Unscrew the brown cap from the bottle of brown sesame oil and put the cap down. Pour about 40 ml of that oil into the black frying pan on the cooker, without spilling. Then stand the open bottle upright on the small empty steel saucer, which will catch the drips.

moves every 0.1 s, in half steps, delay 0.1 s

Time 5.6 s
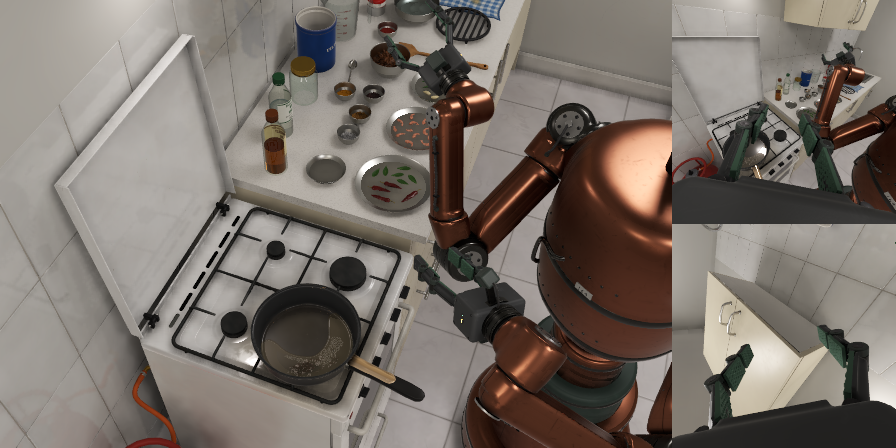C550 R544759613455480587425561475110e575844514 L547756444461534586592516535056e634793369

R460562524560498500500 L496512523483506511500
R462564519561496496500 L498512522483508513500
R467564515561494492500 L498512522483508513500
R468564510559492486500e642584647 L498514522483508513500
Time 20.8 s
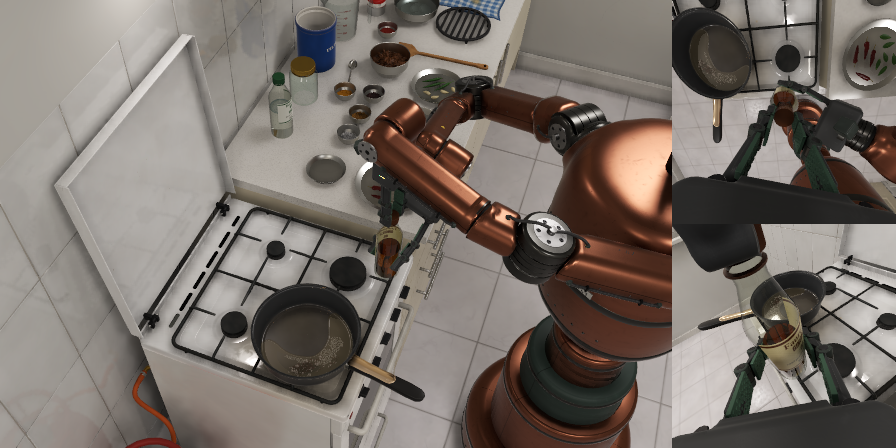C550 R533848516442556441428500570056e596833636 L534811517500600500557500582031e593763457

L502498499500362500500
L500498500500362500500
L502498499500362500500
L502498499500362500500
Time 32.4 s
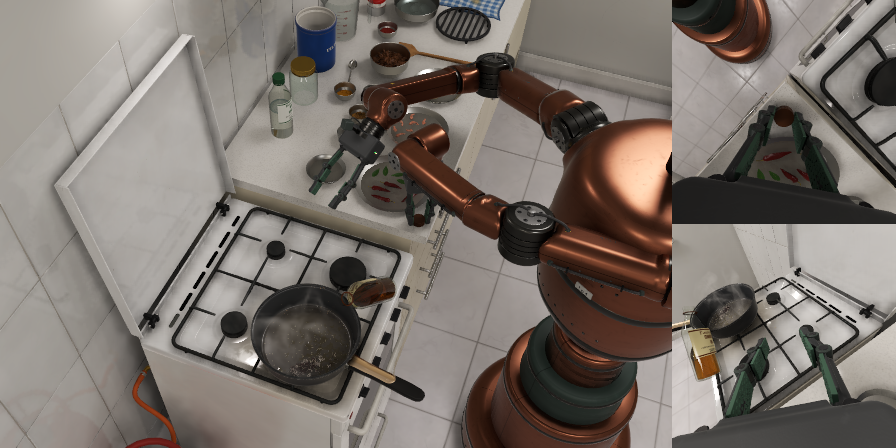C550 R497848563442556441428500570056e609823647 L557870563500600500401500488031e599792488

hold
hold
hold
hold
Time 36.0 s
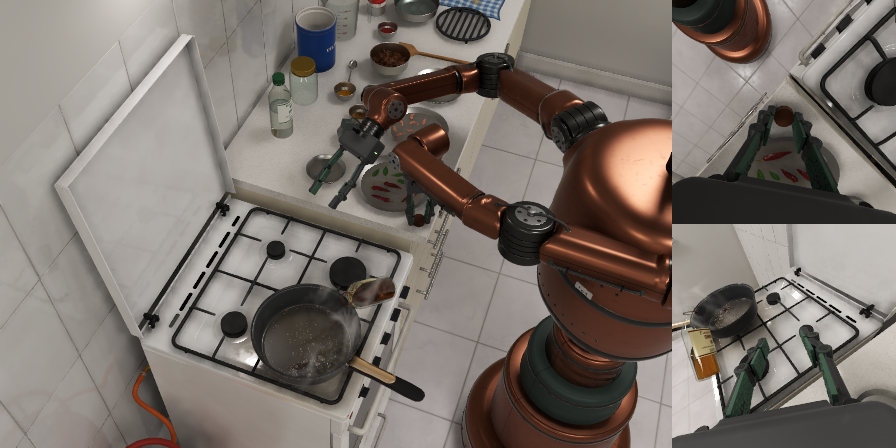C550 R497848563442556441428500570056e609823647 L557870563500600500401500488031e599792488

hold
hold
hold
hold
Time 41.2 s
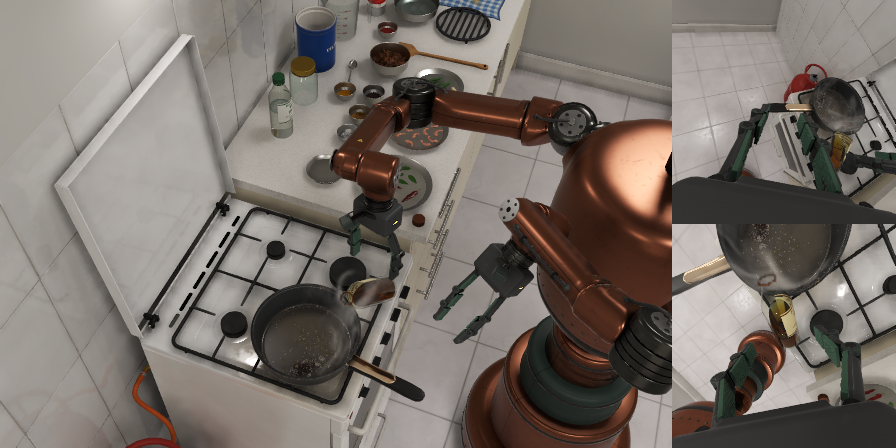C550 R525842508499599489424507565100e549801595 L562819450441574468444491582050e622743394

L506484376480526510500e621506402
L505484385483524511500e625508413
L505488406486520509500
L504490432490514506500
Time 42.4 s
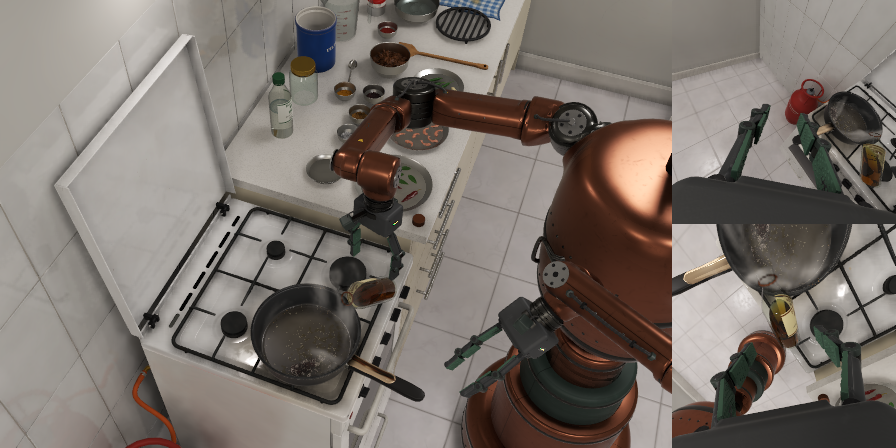C550 R525842508499599489424507565100e549801595 L563816422429564471462500593050e653746370

hold
hold
hold
hold
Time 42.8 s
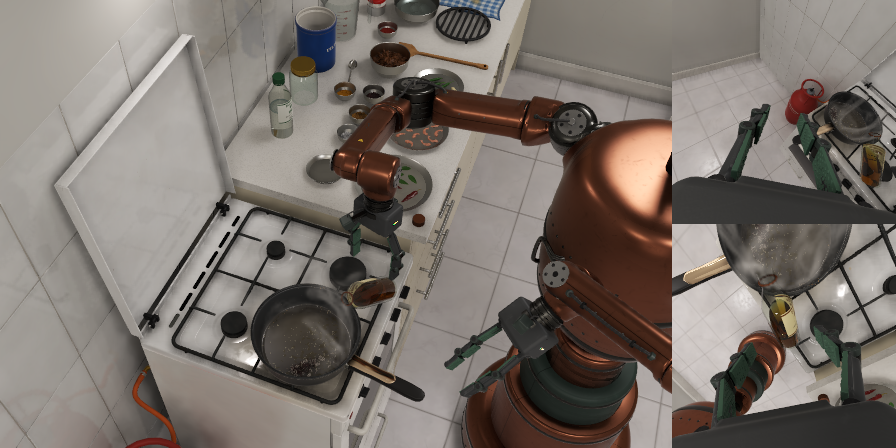C550 R525842508499599489424507565100e549801595 L563816422429564471462500593050e653746370

hold
hold
hold
hold
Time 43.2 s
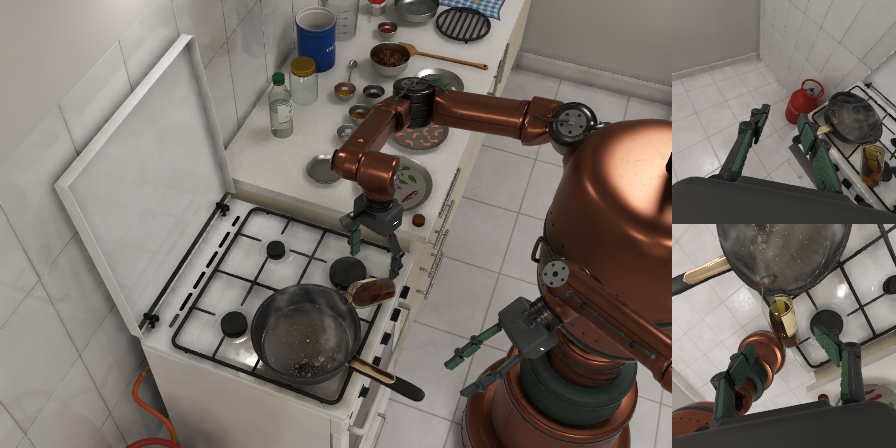C550 R525842508499599489424507565100e549801595 L563816422429564471462500593050e653746370

hold
hold
hold
hold
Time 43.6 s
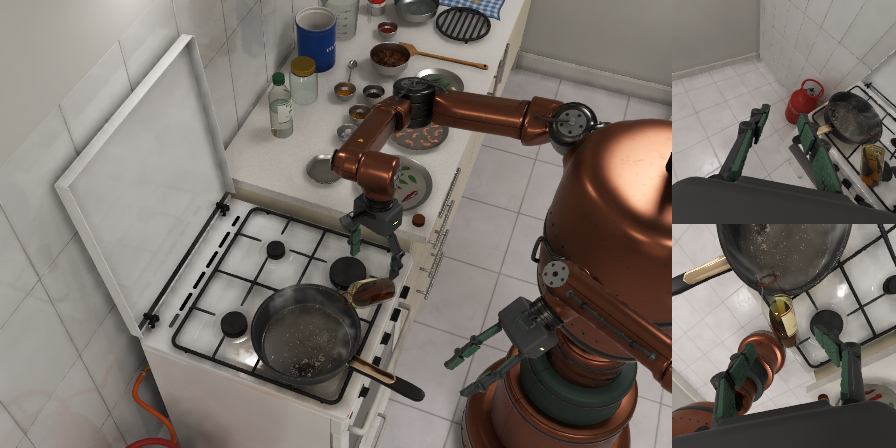C550 R525842508499599489424507565100e549801595 L563816422429564471462500593050e653746370

hold
hold
hold
hold
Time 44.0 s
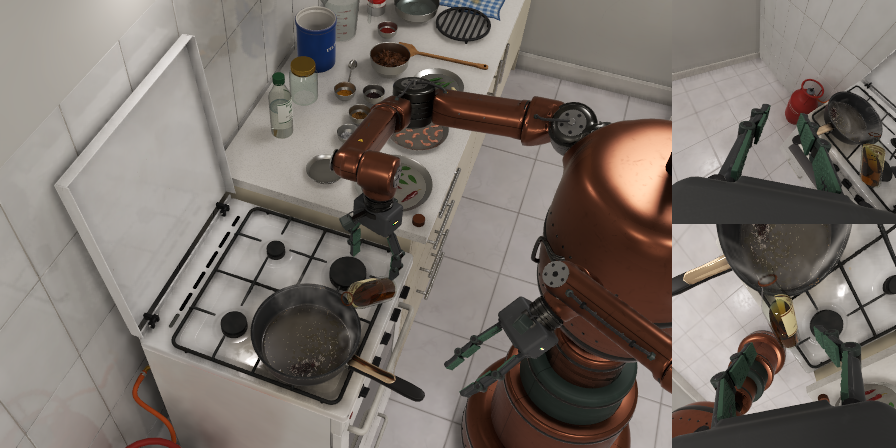C550 R525842508499599489424507565100e549801595 L563816422429564471462500593050e653746370

hold
hold
hold
hold
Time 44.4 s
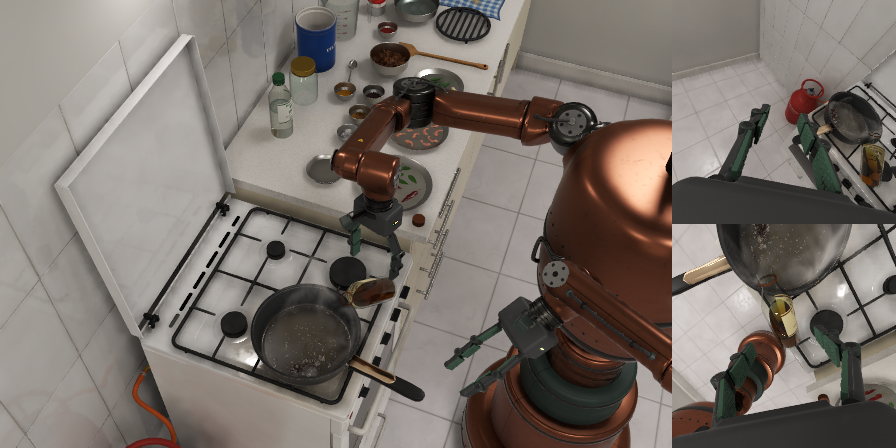C550 R525842508499599489424507565100e549801595 L563816422429564471462500593050e653746370

hold
hold
hold
hold
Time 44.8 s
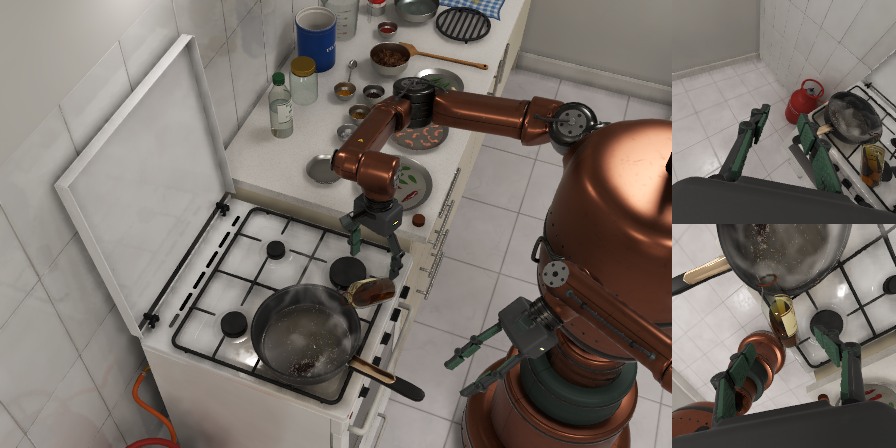C550 R525842508499599489424507565100e549801595 L563816422429564471462500593050e653746370

hold
hold
hold
hold
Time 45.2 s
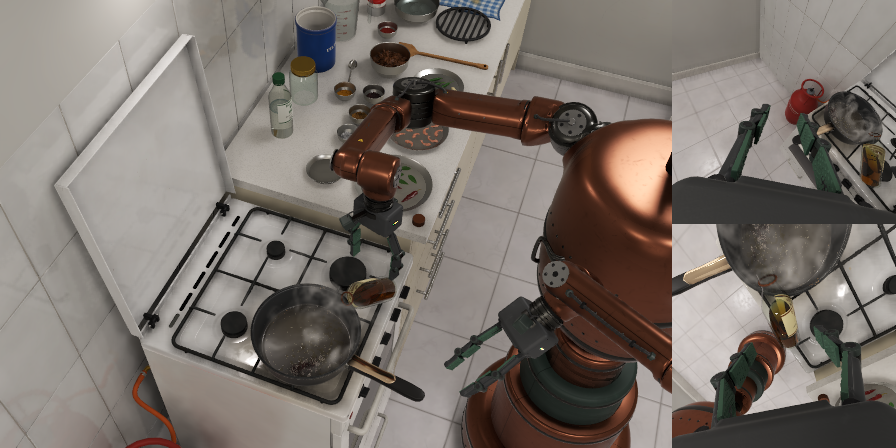C550 R525842508499599489424507565100e549801595 L563816422429564471462500593050e653746370

hold
hold
hold
hold
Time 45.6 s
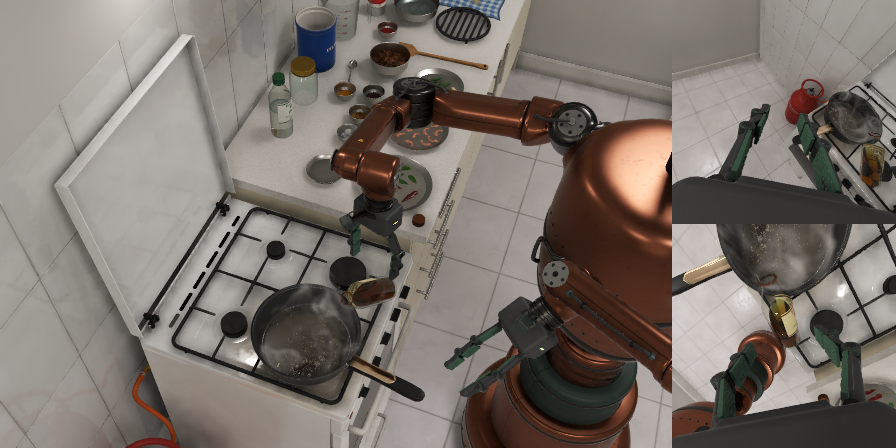C550 R525842508499599489424507565100e549801595 L563816422429564471462500593050e653746370

hold
hold
hold
hold
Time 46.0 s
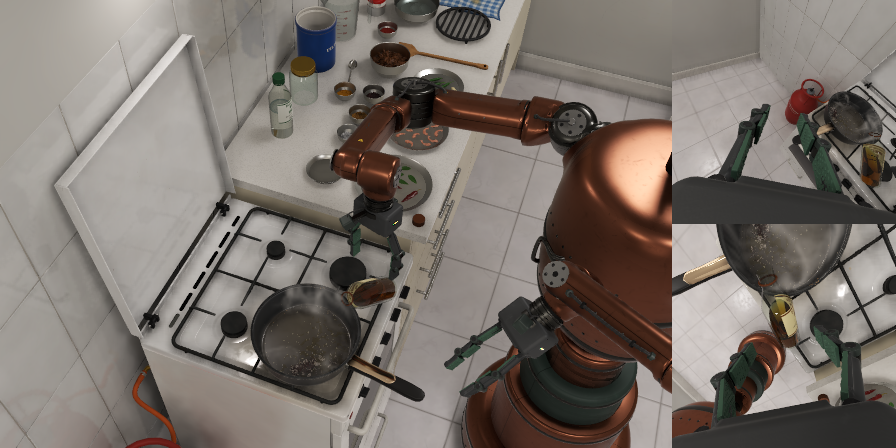C550 R525842508499599489424507565100e549801595 L563816422429564471462500593050e653746370

hold
hold
hold
hold
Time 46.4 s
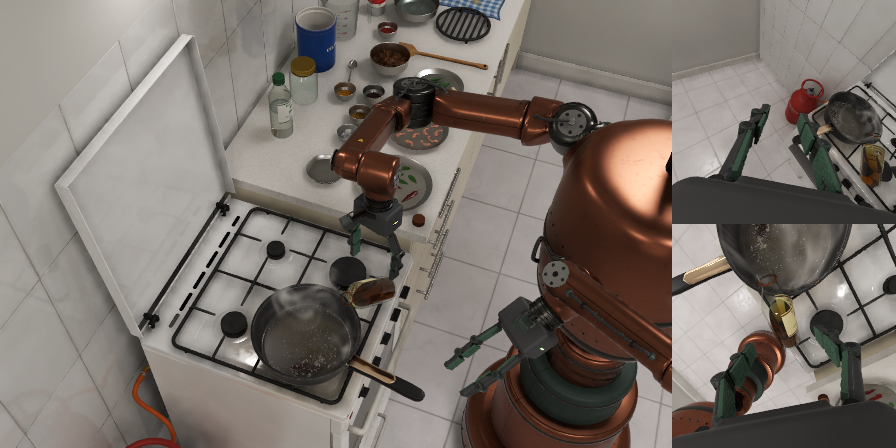C550 R525842508499599489424507565100e549801595 L563816422429564471462500593050e653746370

hold
hold
hold
hold
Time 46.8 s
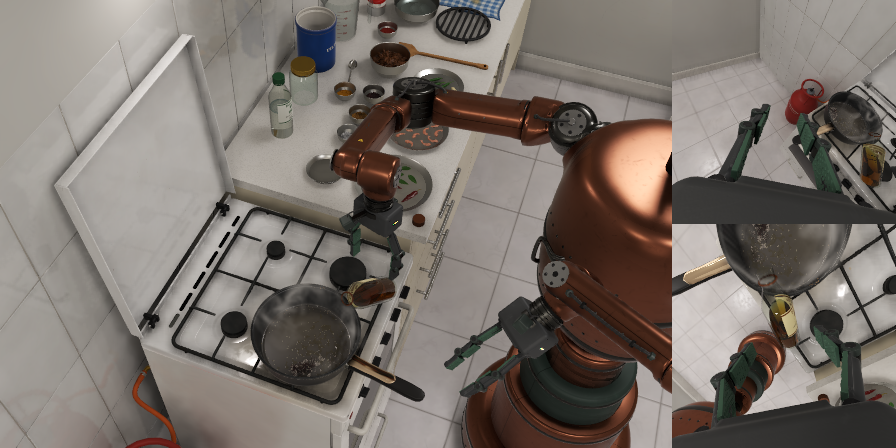C550 R525842508499599489424507565100e549801595 L563816422429564471462500593050e653746370

hold
hold
hold
hold
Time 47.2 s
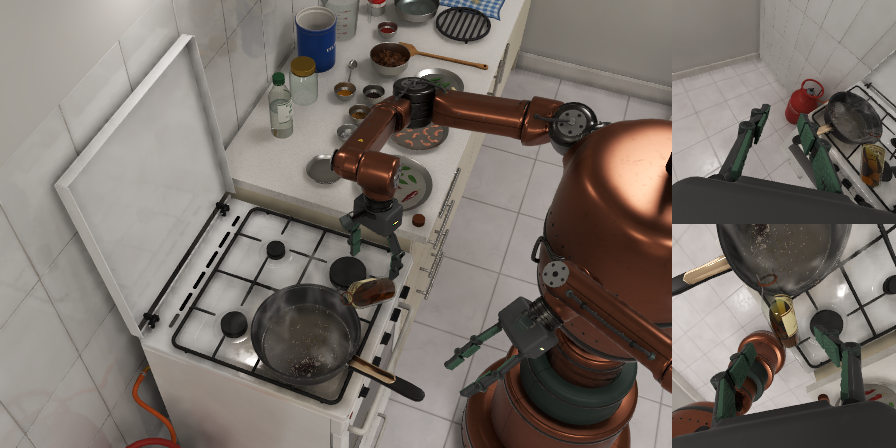C550 R525842508499599489424507565100e549801595 L563816422429564471462500593050e653746370

hold
hold
hold
hold
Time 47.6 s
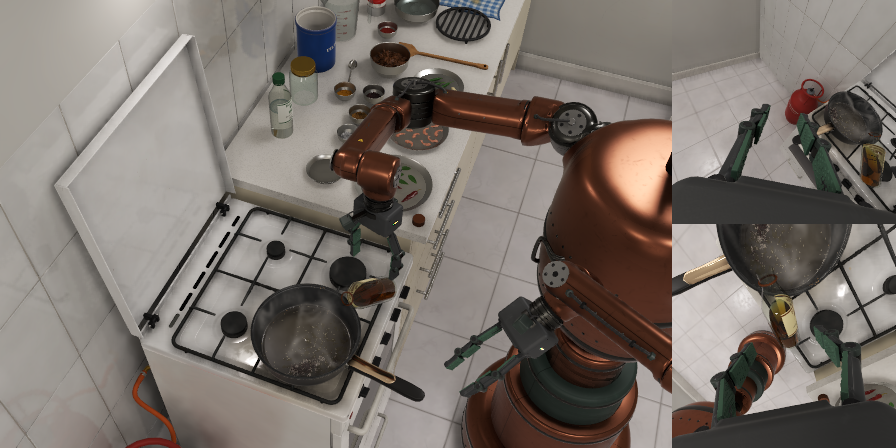C550 R525842508499599489424507565100e549801595 L563816422429564471462500593050e653746370

hold
hold
hold
hold
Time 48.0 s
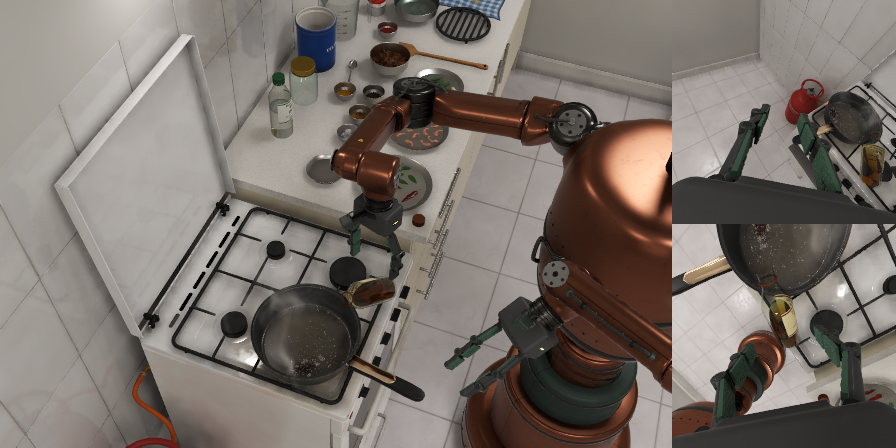C550 R525842508499599489424507565100e549801595 L563816422429564471462500593050e653746370

hold
hold
hold
hold
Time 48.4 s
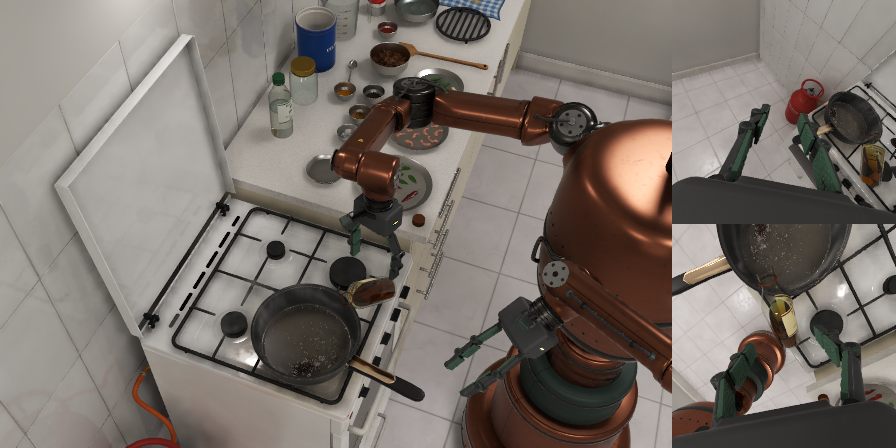C550 R525842508499599489424507565100e549801595 L563816422429564471462500593050e653746370

hold
R501516497500500500497
R500534496
R500566494
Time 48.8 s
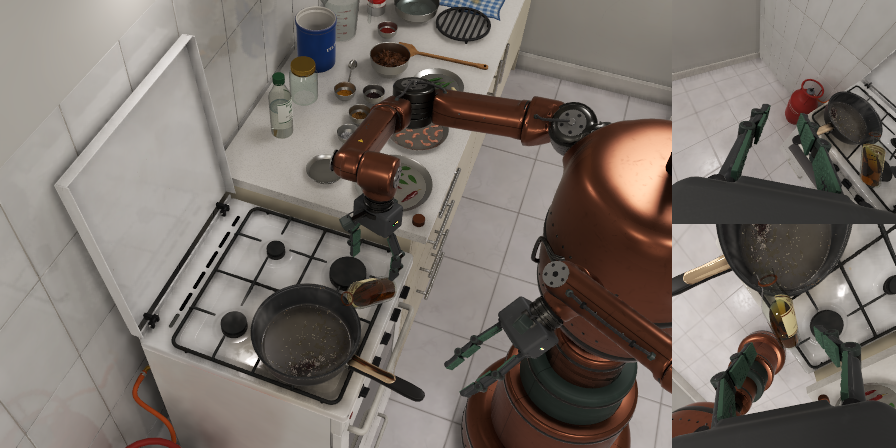C550 R525844508499599489424507565099e549801595 L563816422429564471462500593050e653746370

R499586492500500500491
R499592492
R498584490
R501572491
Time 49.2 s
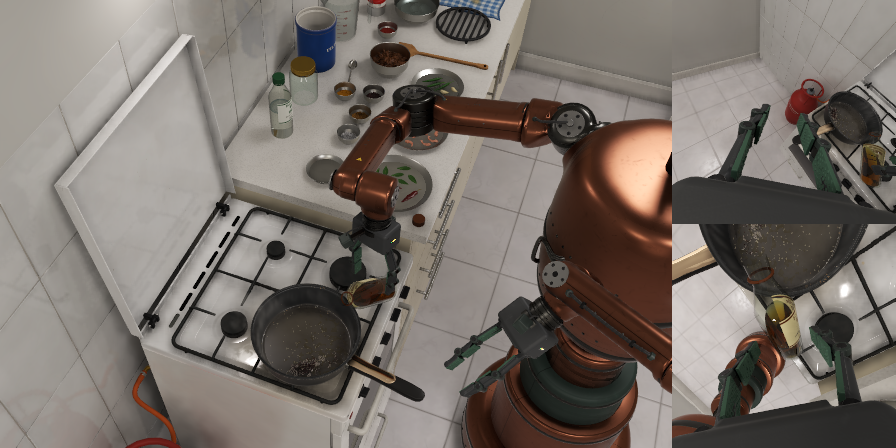C550 R525858506499599489424507565088e550807595 L563816422429564471462500593050e653746370

R502566493500500500500
R500556494
R500548496
R500530496
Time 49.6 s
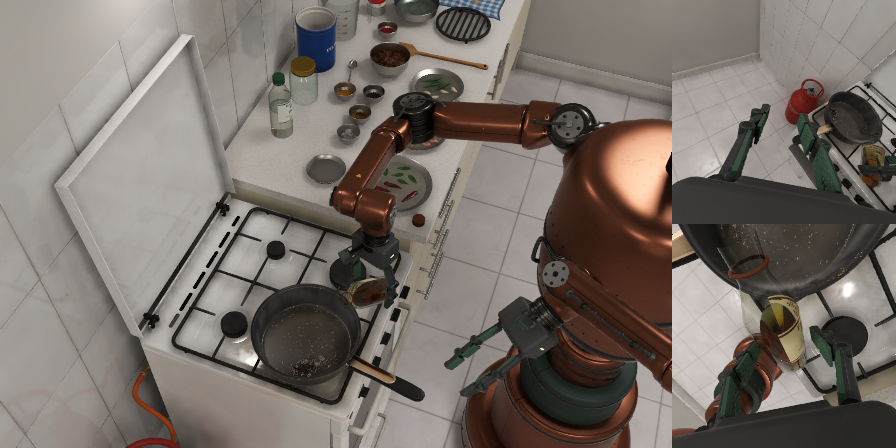C550 R525869505500599489424507565088e551813594 L563816422429564471462500593050e653746370

hold
hold
R500500500500500500465
hold
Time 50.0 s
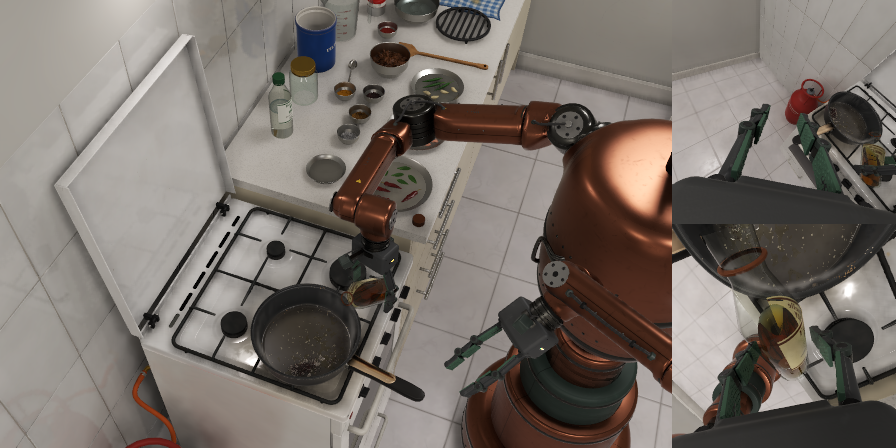C550 R525872504499599489424507565088e552815594 L563816422429564471462500593050e653746370

hold
hold
hold
hold
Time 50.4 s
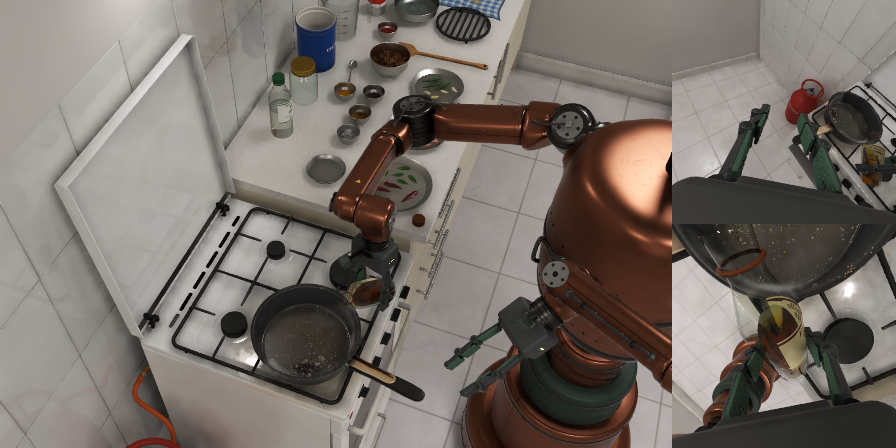C550 R525872504500599489424507565062e552815594 L563816422429564471462500593050e653746370

hold
hold
hold
hold
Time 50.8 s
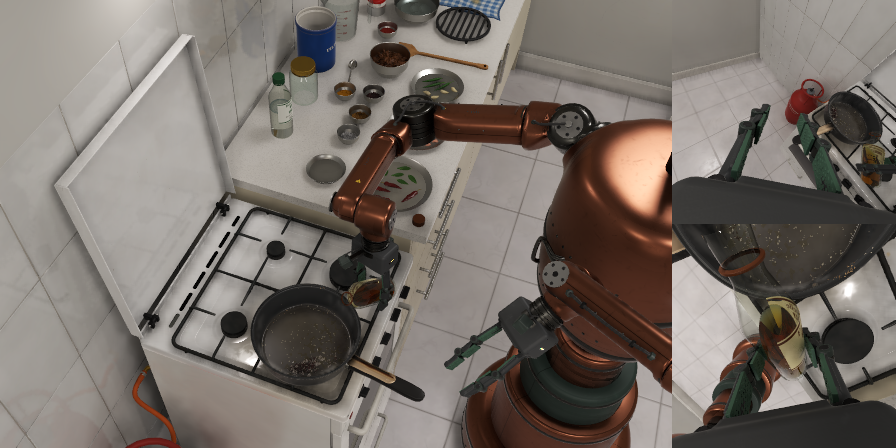C550 R525872504500599489424507565057e552815594 L563816422429564471462500593050e653746370

R501496502
R500484500497500503494
R500468500494502507500
R500448500490502512500
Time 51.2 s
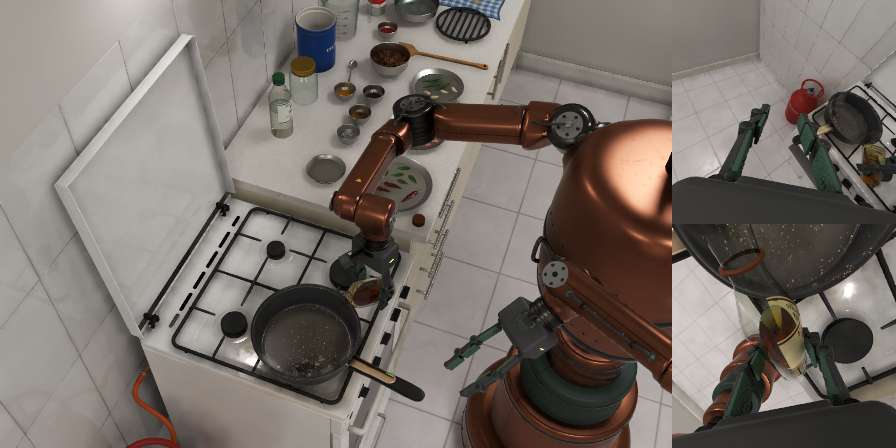C550 R525871505499599488424507565057e552815594 L563816422429564471462500593050e653746370

R499436503487504516500
R495436504481506522500
R491442505476506526500
R490452506475506529500
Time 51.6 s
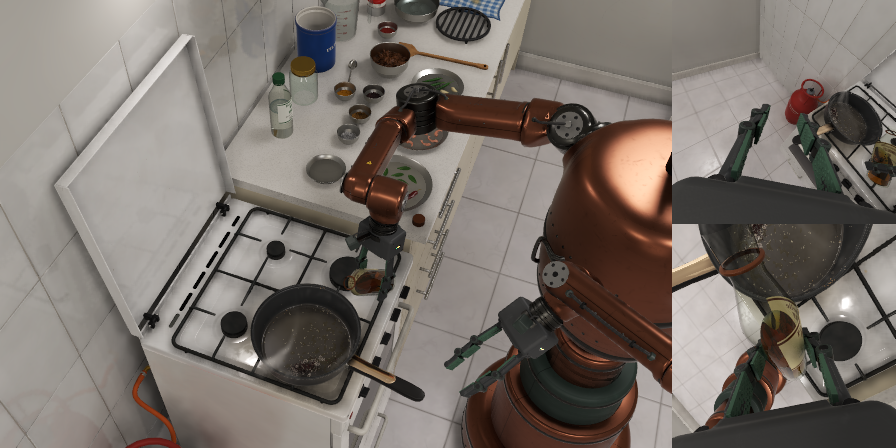C550 R524861505487597480426504567056e553811600 L563816422429564471462500593050e653746370

R490458506473506530500
R490462506473508530500
R490466508473508530500
R490466508474508532500
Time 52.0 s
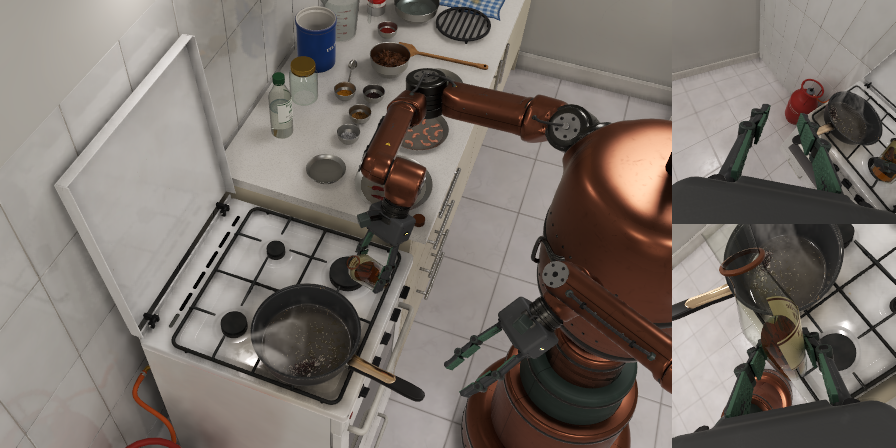C550 R522854506469588465428502569056e559808612 L563816422429564471462500593050e653746370

R490466508474508532500
R490466506474508532500
R490466506473506530500
R492468507475506529500
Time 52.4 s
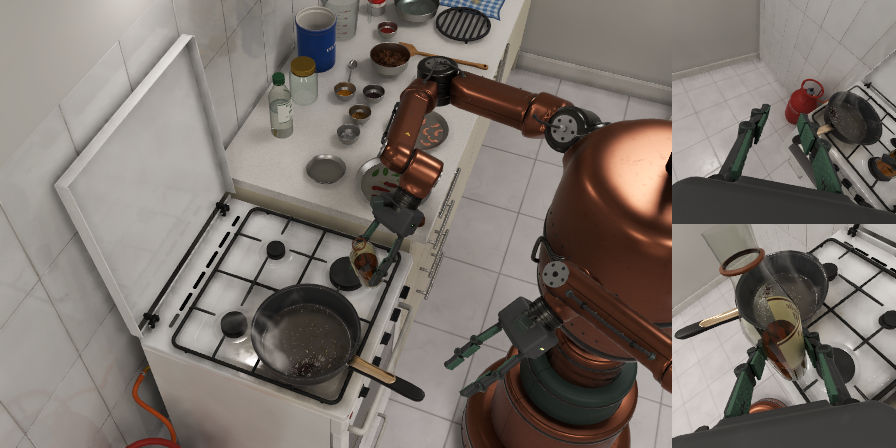C550 R520848507452574453431501573056e567807622 L563816422429564471462500593050e653746370

R492470507477506528500
R496476506481506522500
R495482504487504516500
hold
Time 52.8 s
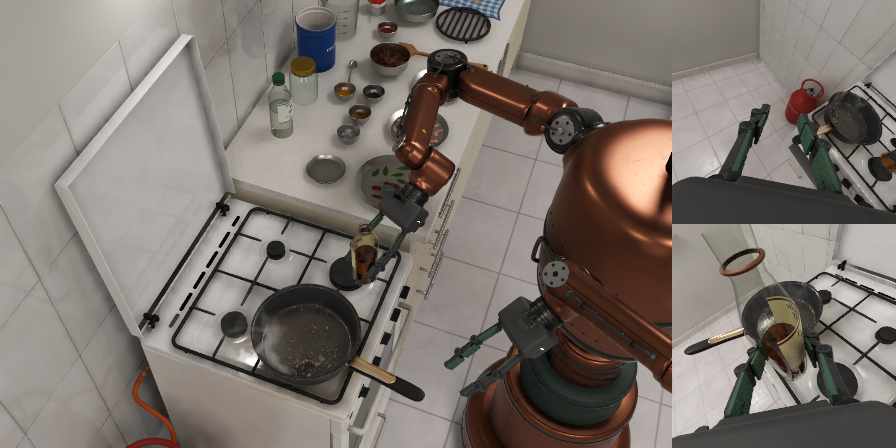C550 R519844508440559446434500575056e574807629 L563816422429564471462500593050e653746370

R500494500
hold
hold
hold
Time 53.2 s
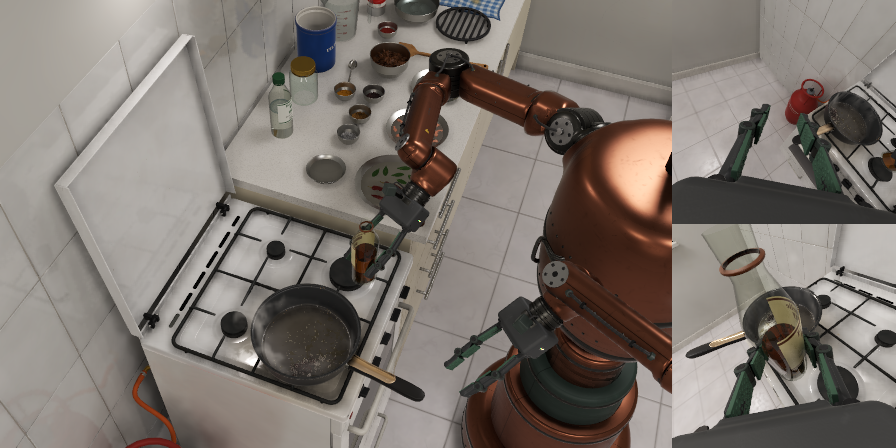C550 R518843508438556445434500575056e575808630 L563816422429564471462500593050e653746370

hold
R500498500
hold
hold
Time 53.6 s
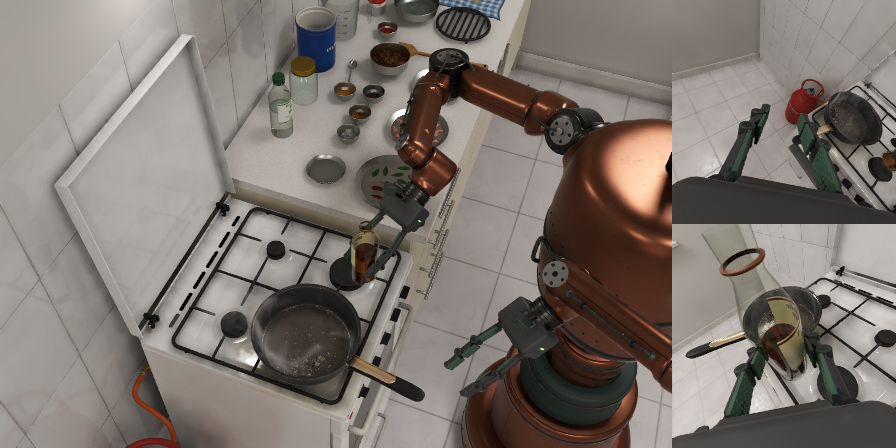C550 R518843508438556445434500575056e575808630 L563816422429564471462500593050e653746370

hold
hold
hold
hold
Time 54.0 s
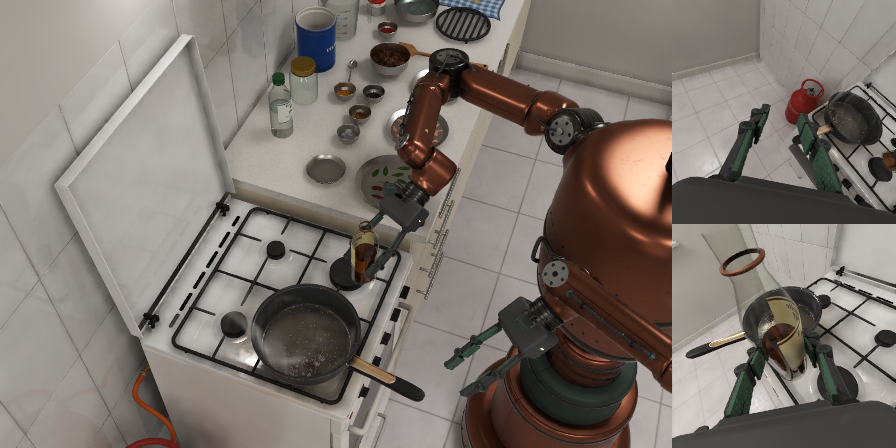C550 R518843508438556445434500575056e575808630 L563816422429564471462500593050e653746370

hold
hold
hold
hold
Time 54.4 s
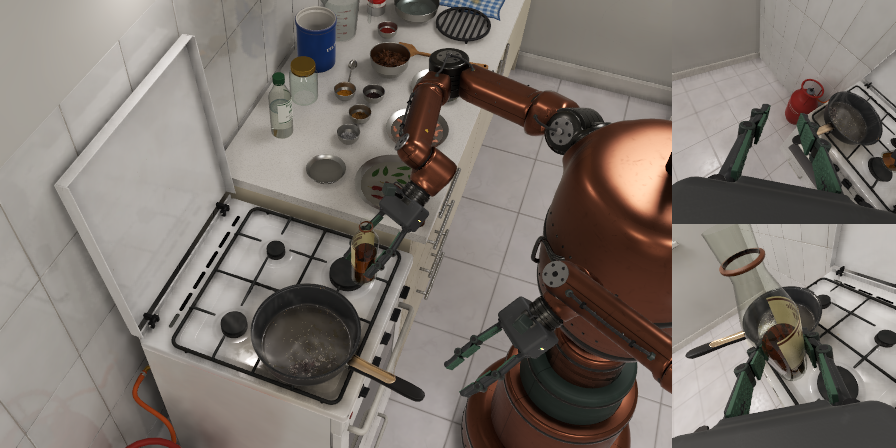C550 R518843508438556445434500575056e575808630 L563816422429564471462500593050e653746370

hold
hold
hold
hold
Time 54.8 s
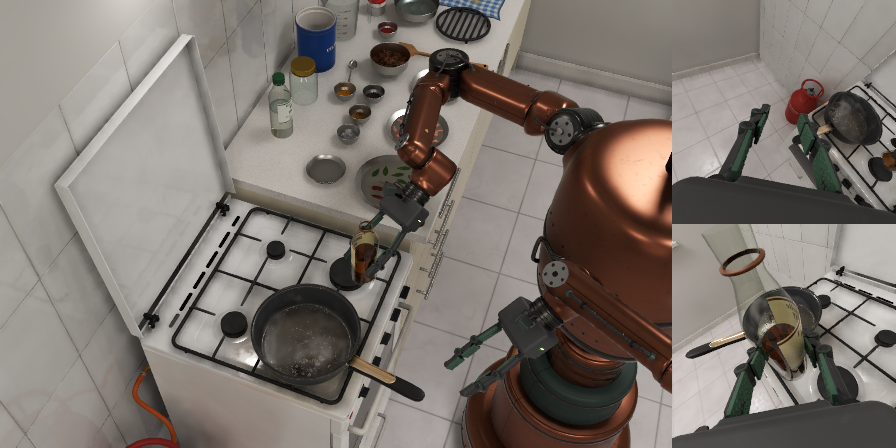C550 R518843508438556445434500575056e575808630 L563816422429564471462500593050e653746370

hold
hold
hold
hold
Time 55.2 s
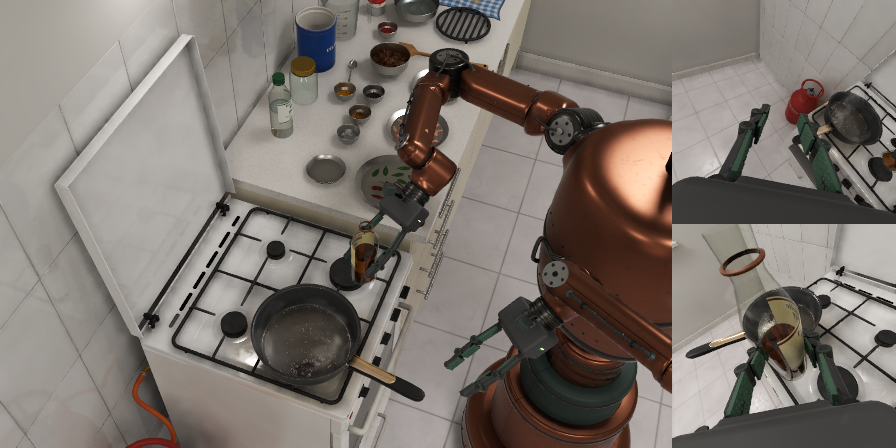C550 R518843508438556445434500575056e575808630 L563816422429564471462500593050e653746370

hold
hold
hold
hold
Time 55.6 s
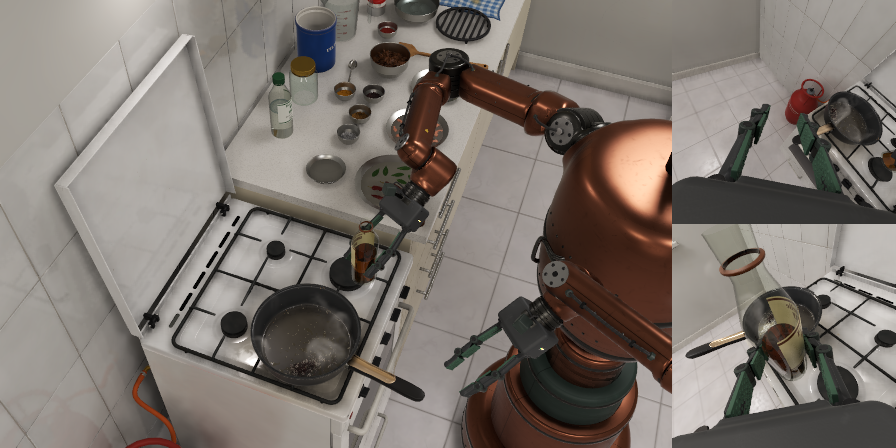C550 R518843508438556445434500575056e575808630 L563816422429564471462500593050e653746370

hold
hold
hold
hold
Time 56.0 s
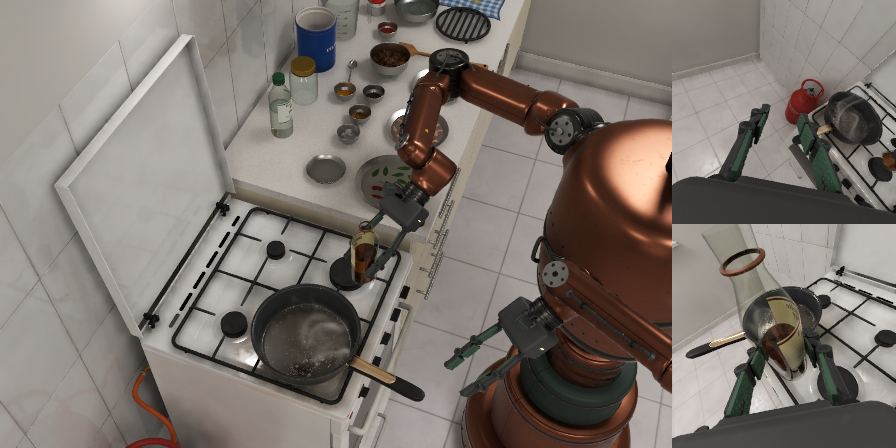C550 R518843508438556445434500575056e575808630 L563816422429564471462500593050e653746370

hold
hold
hold
hold
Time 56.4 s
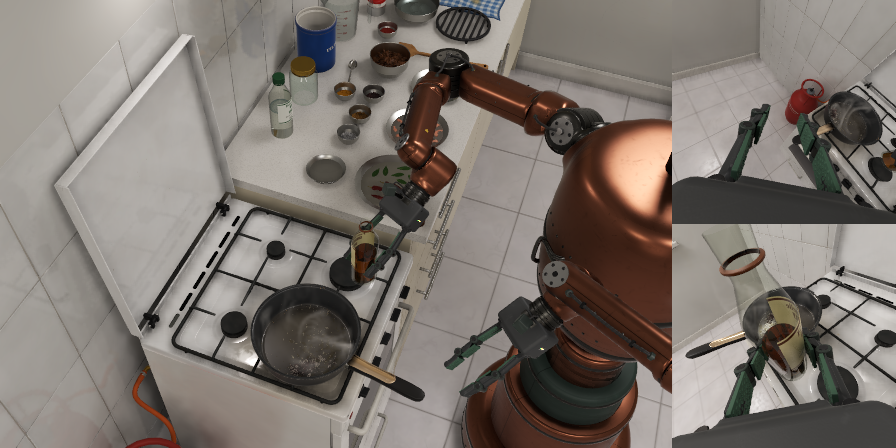C550 R518843508438556445434500575056e575808630 L563816422429564471462500593050e653746370

hold
hold
hold
hold
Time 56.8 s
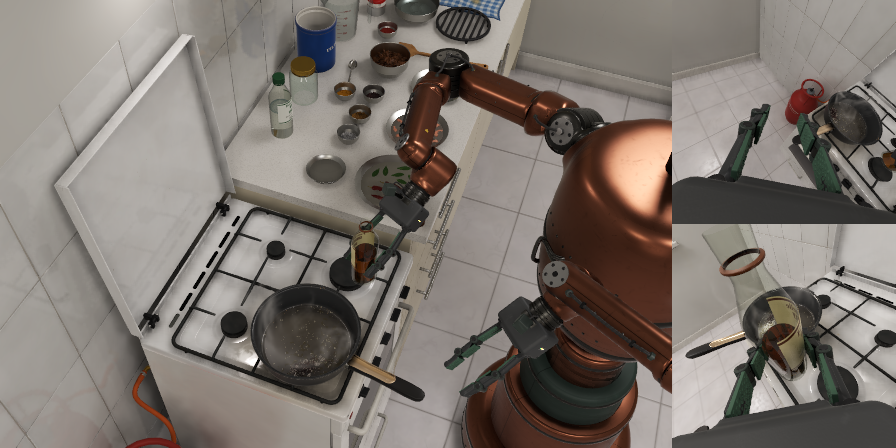C550 R518843508438556445434500575056e575808630 L563816422429564471462500593050e653746370

hold
hold
hold
hold
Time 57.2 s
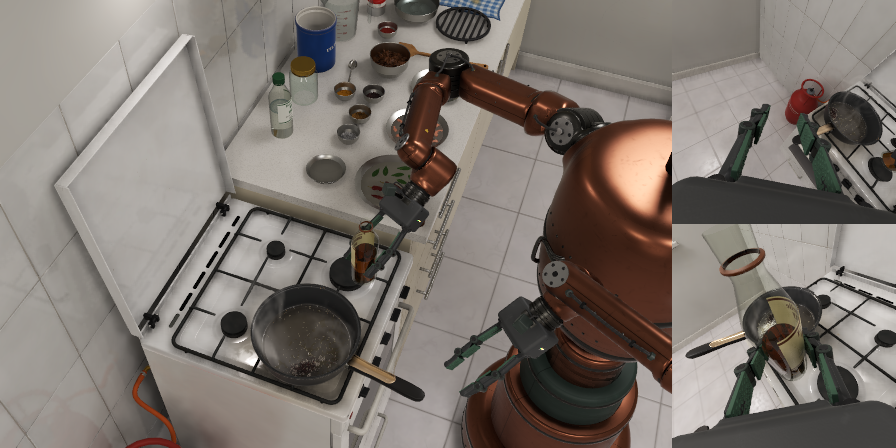C550 R518843508438556445434500575056e575808630 L563816422429564471462500593050e653746370

hold
hold
hold
hold
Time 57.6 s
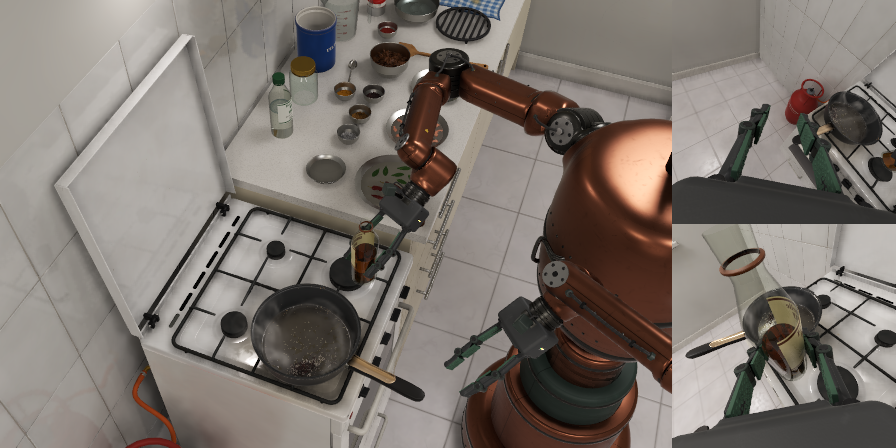C550 R518843508438556445434500575056e575808630 L563816422429564471462500593050e653746370

hold
hold
hold
hold
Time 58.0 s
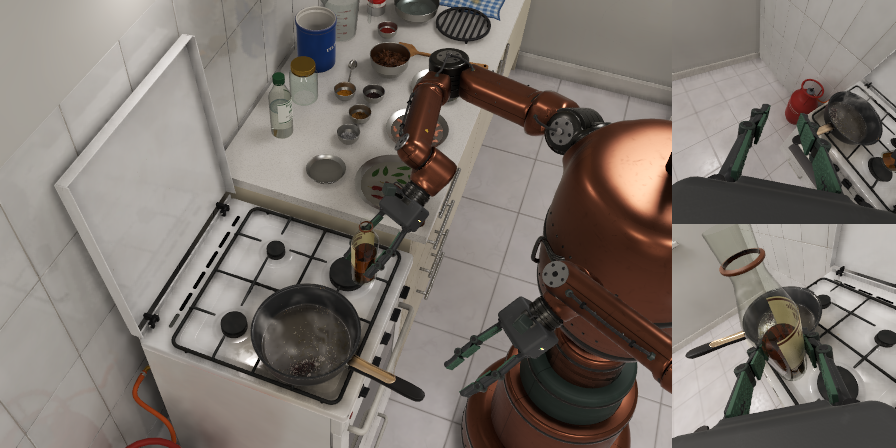C550 R518843508438556445434500575056e575808630 L563816422429564471462500593050e653746370

hold
hold
hold
hold
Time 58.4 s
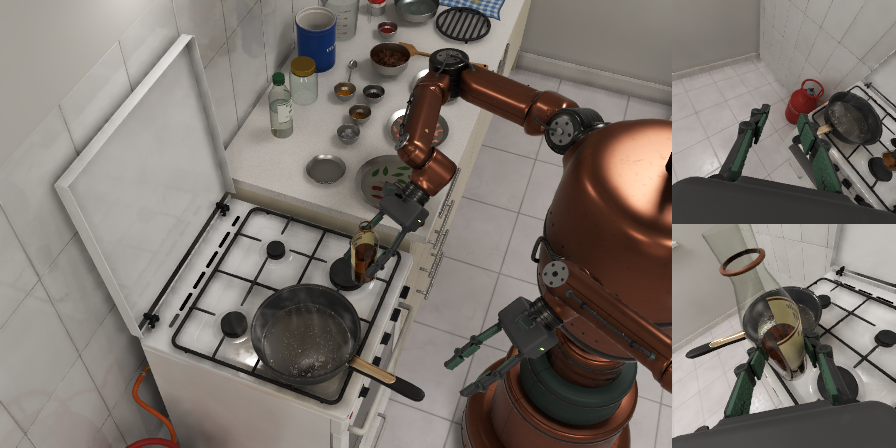C550 R518843508438556445434500575056e575808630 L563816422429564471462500593050e653746370

hold
hold
hold
hold
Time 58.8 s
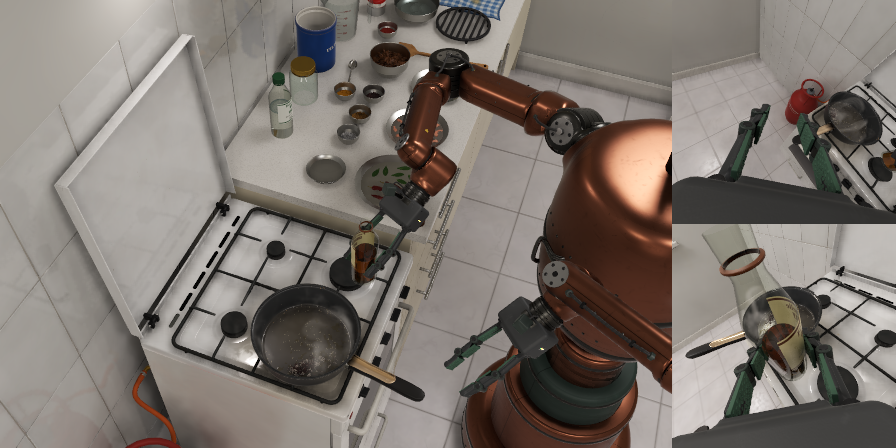C550 R518843508438556445434500575056e575808630 L563816422429564471462500593050e653746370

hold
R487496499504498505500
R468494495510494509500
R441492491518490514500
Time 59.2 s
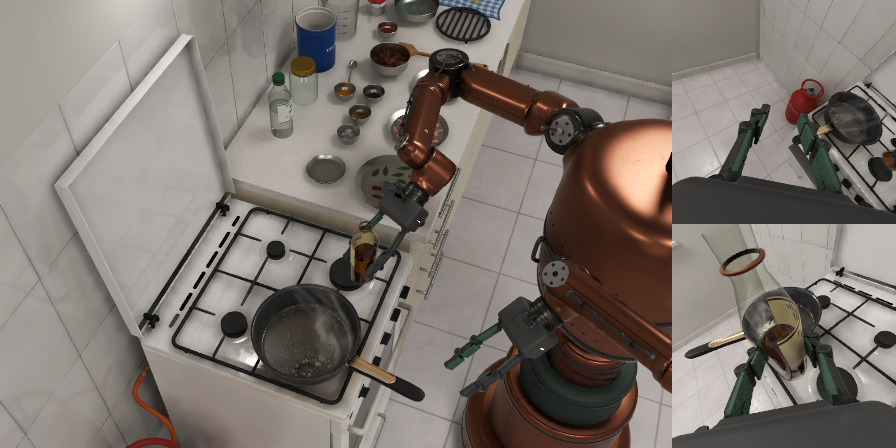C550 R517843508438556446434499575056e575808630 L563816422429564471462500593050e653746370

R420490486525486520500
R402490484530482523500
R397488482532482526500
R397490482533480526500
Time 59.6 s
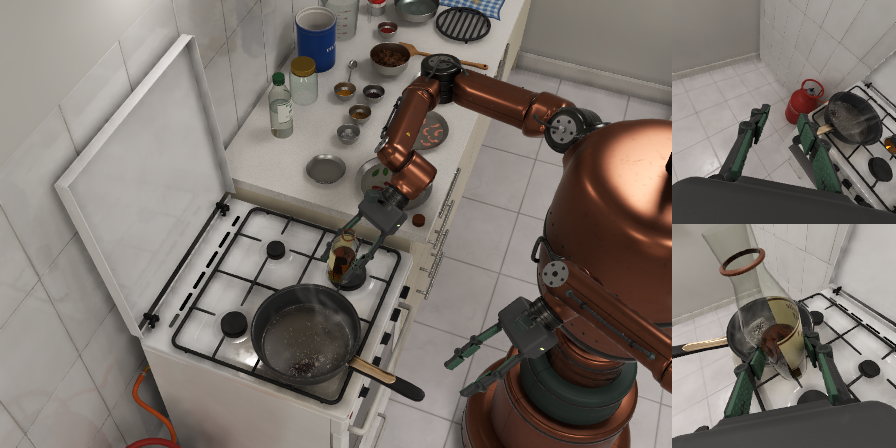C550 R503842505436557449428480567056e569808625 L563816422429564471462500593050e653746370

R401494482533480526500
R404498485533480526500
R407502486533480526500
R411506487533480526500
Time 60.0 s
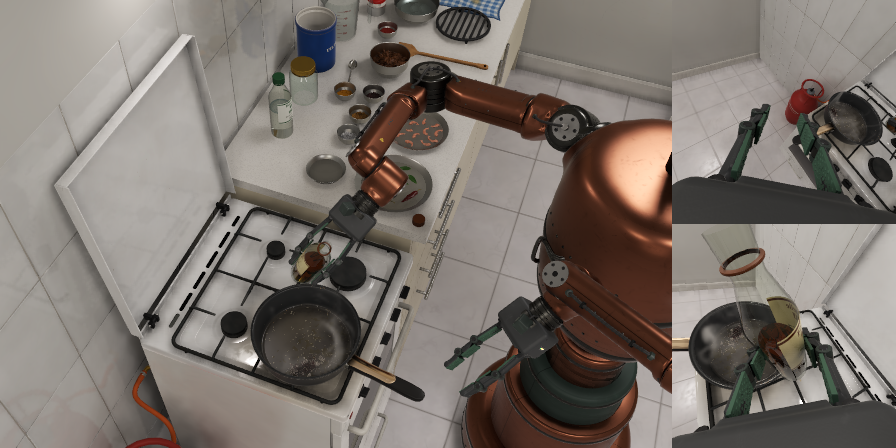C550 R485841502433557452426457551056e562807616 L563816422429564471462500593050e653746370

R415508485535480523500
R418510487535480523500e469488452
R420510486535478523500
R422512487535478523500
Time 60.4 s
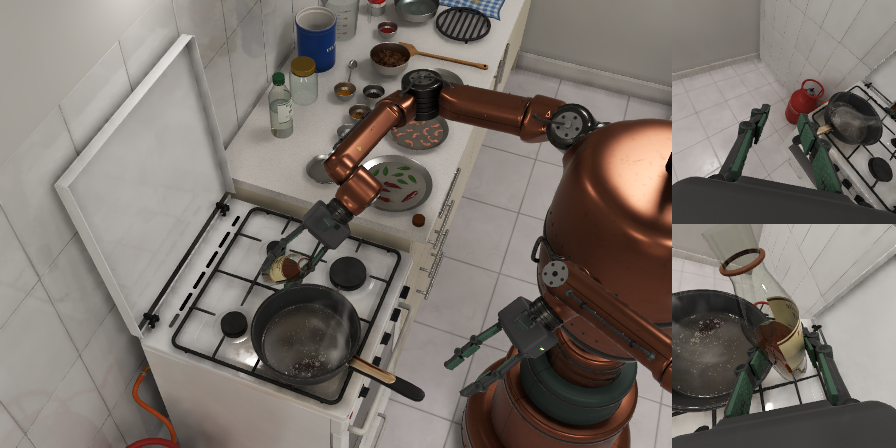C550 R470843500431557455428438531056e556806608 L563816422429564471462500593050e653746370

R427512487535478523500
R438512489534478521500
R451510491532478522500
R467510491531478520500
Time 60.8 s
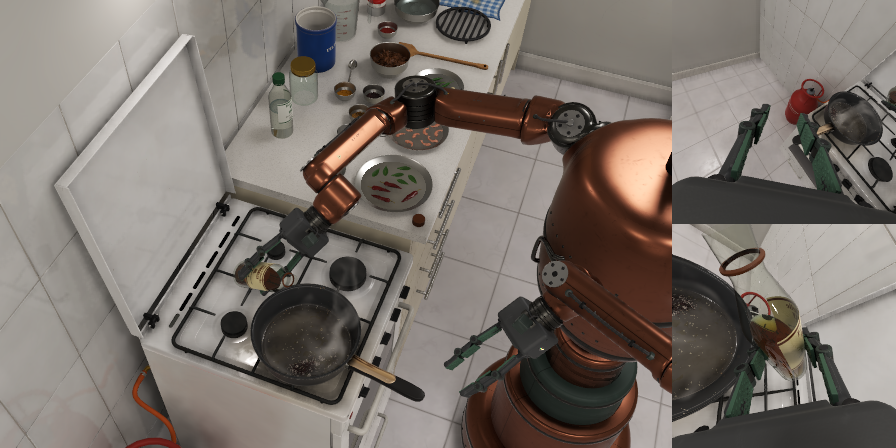C550 R457846497429557458435424507056e552804599 L563816422429564471462500593050e653746370

R478508493529478519500
R484508493530478516500
R489506494527478515500
R488504492525480516500
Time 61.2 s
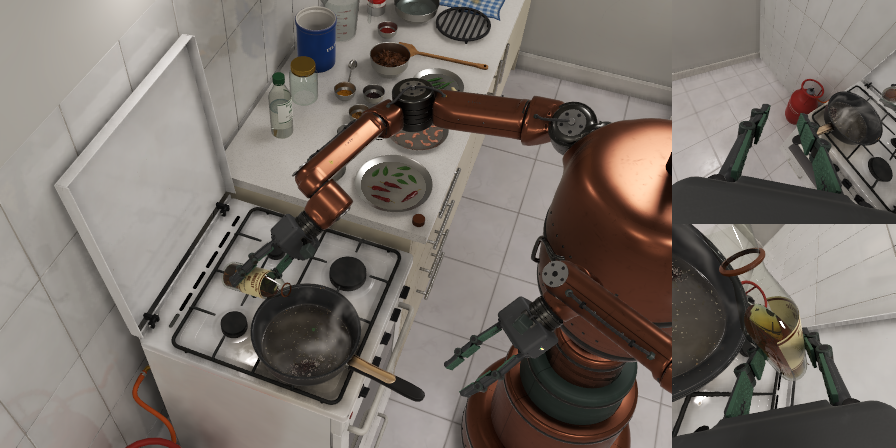C550 R453848496429556458444418485056e550803595 L563816422429564471462500593050e653746370

R491504493522484513500
R491502493520486512500
R493502492520486512500
R495502491520484512500
